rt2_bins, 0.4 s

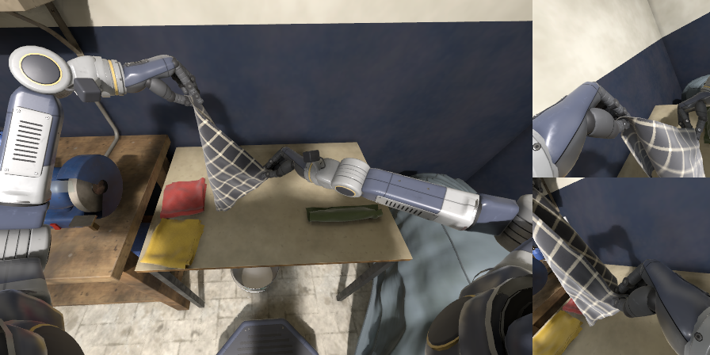R 511 -23 1050, 2 79 -62, 99 8 14, 0, tips 16 38 125, 25 47 125, 3 48 126, -13 47 121, -28 49 109. L 559 131 1251, 20 -56 -81, -54 62 -56, 0, tips 14 -40 125, 22 -51 126, 2 -47 126, -12 -47 122, -27 -49 110. Base. Head -3 50. Camera 111 -4 1505, 64 -4 -77, -5 -100 0

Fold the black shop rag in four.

0 145 103 151 106 116 119 255 128 128 128 128 128 128 128 128 128 128 128 128 128 128 128 134 143 111 129 138 161 255 128 128 128 128 128 128 128 128 128 128 128 128 128 128 128 128 128 128 128 128
